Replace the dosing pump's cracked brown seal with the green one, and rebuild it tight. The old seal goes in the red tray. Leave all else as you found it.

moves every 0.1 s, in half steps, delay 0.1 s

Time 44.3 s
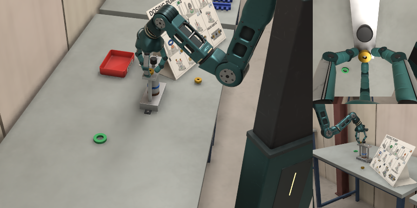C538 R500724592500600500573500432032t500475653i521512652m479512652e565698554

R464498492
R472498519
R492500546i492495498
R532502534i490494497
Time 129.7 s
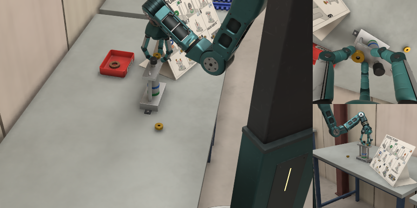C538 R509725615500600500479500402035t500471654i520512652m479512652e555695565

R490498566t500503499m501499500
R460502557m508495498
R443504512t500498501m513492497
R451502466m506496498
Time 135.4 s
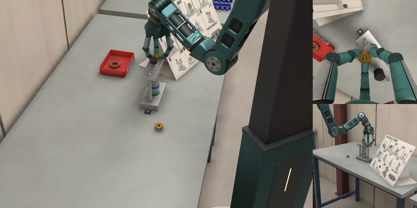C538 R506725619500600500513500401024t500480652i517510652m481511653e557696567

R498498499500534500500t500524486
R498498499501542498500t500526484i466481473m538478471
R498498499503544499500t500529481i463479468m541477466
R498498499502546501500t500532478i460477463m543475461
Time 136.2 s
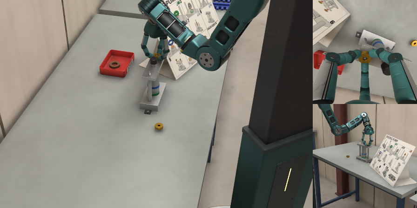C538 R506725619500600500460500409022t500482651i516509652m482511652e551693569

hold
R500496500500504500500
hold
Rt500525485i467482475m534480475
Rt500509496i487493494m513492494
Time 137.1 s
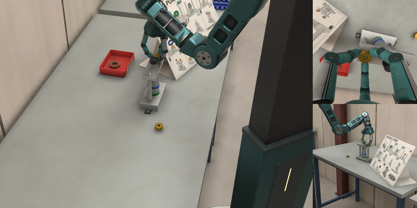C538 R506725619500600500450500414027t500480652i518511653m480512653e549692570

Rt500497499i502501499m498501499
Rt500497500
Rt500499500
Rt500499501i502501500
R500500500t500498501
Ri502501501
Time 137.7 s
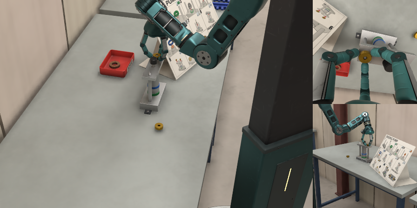C538 R506725619500600500449500414033t500476652i522512652m478513652e549692570

Rt500498501
hold
hold
Rt500499500m499500501
hold
R498500499
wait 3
R500496500500486500500t500497500i503502500m498501500
R500490500500472500500
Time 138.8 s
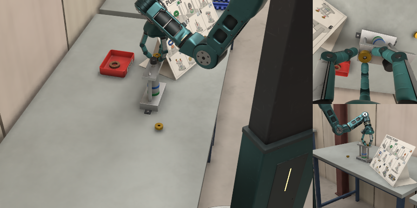C538 R506725618500600500449500414036t500474652i523513653m477513653e549692570

R501482498500478500500
R501472498500492500500
R500464493500494500500
R501462481500490500500
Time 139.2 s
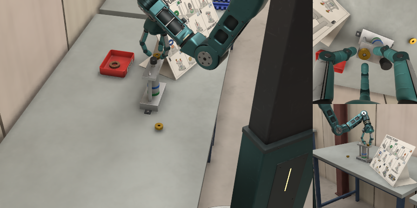C538 R506721618500600500462500408042t500471653i525515653m475514653e549692570

R502470465500482500500
R503482451500474500500
R503492443500468500500
R503498443498468499500
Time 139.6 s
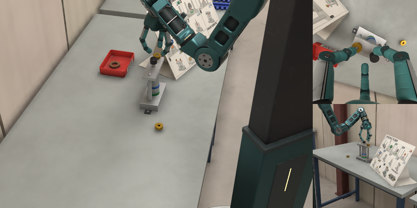C538 R506715611500600500474500403042t500471653i526515653m475514653e550693567

R503500443498468499500
R501500442500468500500
R503500443500468500500
R503500443498468499500
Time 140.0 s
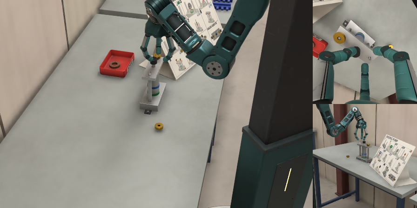C538 R507714598500600501499501400042t500471653i526515653m475514653e556696560

R503506443498468499500
R503514443499468502500
R503530443499468502500
R503546443498468499500
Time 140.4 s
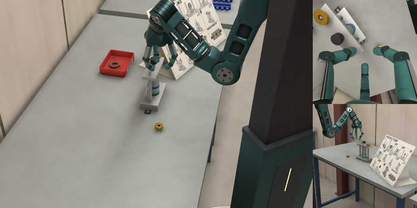C538 R507716586500600501524501403042t500471653i526515653m475514653e562698555

R503562443498468499500
R503576443499470502500
R503586443499470502500
R503588443499468502500
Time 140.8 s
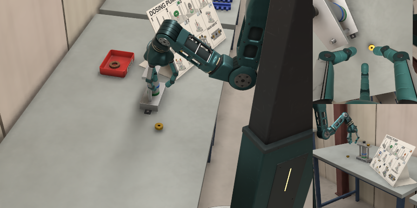C538 R508729573501600501546500411042t500471653i526515653m475514653e575700552

R501588450499472502500
R501584460499478502500
R503570475499486502500
R501554488499494502500
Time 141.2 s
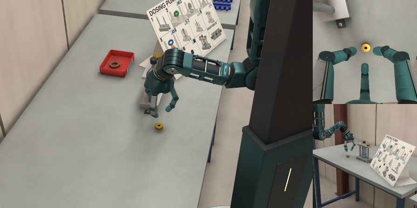C538 R508748562501600501564500423042t500471653i526515653m475514653e584699552

R499530497
hold
R502500501500500500500
hold
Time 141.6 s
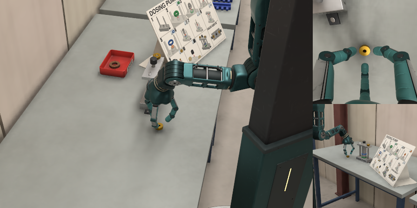C538 R508755561500600500566500425042t500471653i526515653m475514653e586699552

R500502500
R499518502
R498534503
R499534502
R500522500
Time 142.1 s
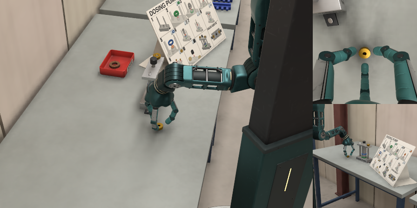C538 R508759561500600500566500425042t500471653i526515653m475514653e586699552

R500510500
hold
hold
Rt500503500i497498500m503498500
Rt500505500i495497500m505497500
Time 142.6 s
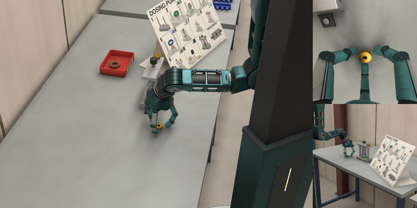C538 R508762561500600500566500425042t500471653i526515653m475514653e585699552

Rt500505500
Rt500505500i495497500m505497500
Rt500505500i495497500m505497500
Rt500505500i495497500m505497500
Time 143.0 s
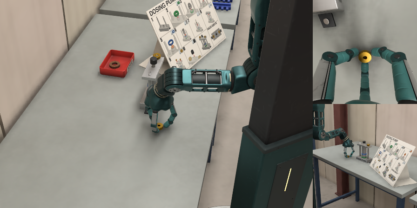C538 R508762561500600500566500425031t500476653i521512653m480512653e585699552

Rt500505500i499499499m501499499
Rt500507497i490494495m510494495
Rt500514493i481489489m519489489
Rm520489489
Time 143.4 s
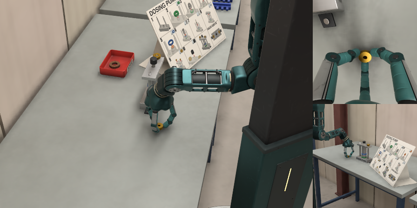C538 R508762561500600500566500425026t500479653i519511653m481511653e585699552

R500498500
R499486502m518490490
R498470506
R494450515500498500500
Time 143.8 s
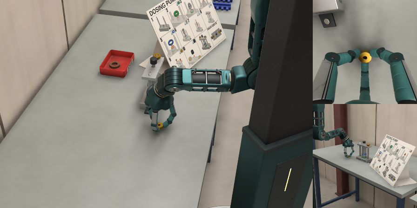C538 R508761561500600500566500425024t500480652i518510652m483510652e585699552

R492434526i481490490m519489490
R489418536500496500500t500515492i479488488m521488487
R486408544500496500500t500517491i477487486m524487485
R487404547500496500500t500518491i476487486m525486485
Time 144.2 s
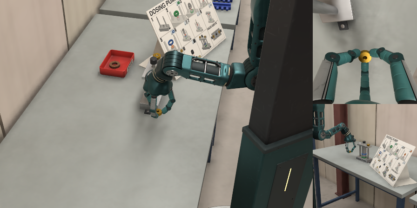C538 R507747567500600500567500426023t500480652i518510652m483510652e584699551

R488406545500494500500i476487485m524486485
R486416544
R485428546501496498500
R487450547501496498500
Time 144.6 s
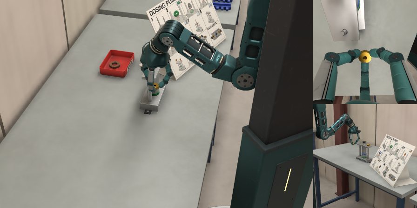C538 R504727577499600500570500428023t500480652i517510652m483510652e574699552

R488470545500496500500
R486486544500496500500
R489498541500496500500
R491502530500496500500
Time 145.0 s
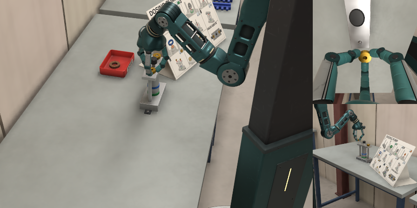C538 R501719587500600500572500431023t500480652i517510652m483510652e565698556

R494504520
hold
R501500503
hold
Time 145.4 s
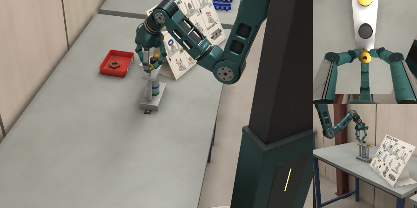C538 R499720592500600499573500432023t500480652i517510652m483510652e563698558

hold
R500510500
R498518499
R500518500501500498500
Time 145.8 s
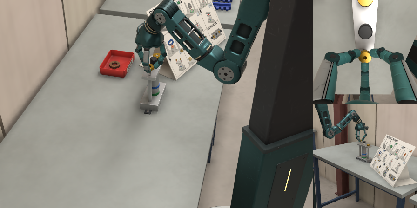C538 R500721592500600500573500432023t500480652i517510652m483510652e564698558

R500512500
R500508500
R500506500
hold
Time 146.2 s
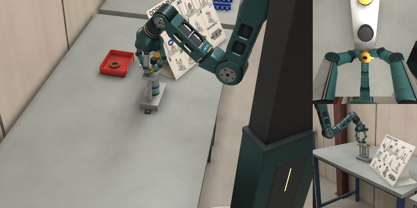C538 R500724592501600500573500432023t500481652i518510652m483510652e565698557

hold
Rt500509496i487493494m513493494
Rt500499500i499500500m501500500
Ri501500500m499500500
Rt500499500i501501500m499501500
Rt500498500i501501500m499501500
hold
Ri501501499m499501499
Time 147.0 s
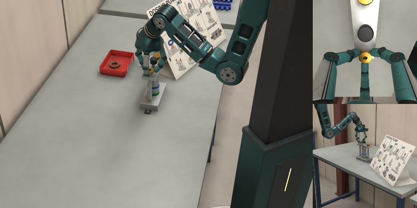C538 R499724592501600500573500432029t500478652i520512653m480511653e565698557

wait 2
Rm499501500
Rt500499500
Ri500500501
hold
R491500496t500499500
R471498489
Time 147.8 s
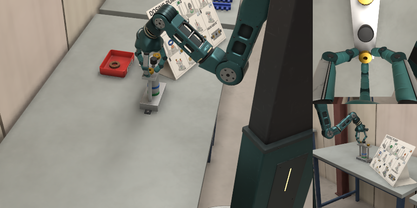C538 R499724592501600500573500432032t500476652i521512653m479512652e565698557

R476496476
R502498458i495497498
R532502471i490494497
R555500519i492495497
